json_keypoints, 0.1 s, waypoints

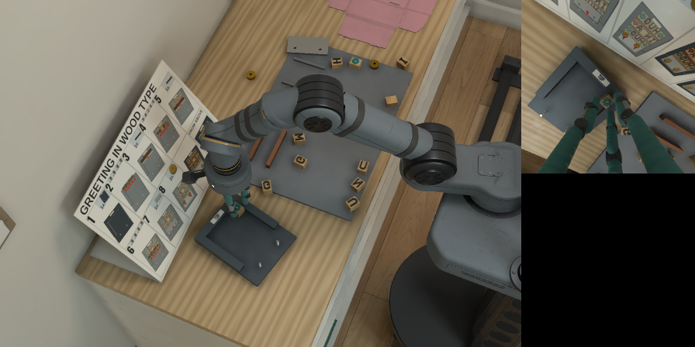R 601 195 54, 0 1 -100, 97 -26 0, 33. Base. Camera 142 825 1644, 24 -40 -88, -91 -41 -6
{"arm": {"points": [601.0, 194.5, 173.6, 575.3, 202.1, 53.7, 626.2, 188.4, 53.5]}, "base": [0.0, 0.0, 0.000]}

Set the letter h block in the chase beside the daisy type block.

{"arm": {"points": [599.3, 185.1, 203.6, 573.7, 192.5, 83.7, 624.7, 178.8, 83.5]}, "base": [0.0, -0.4, 0.000]}
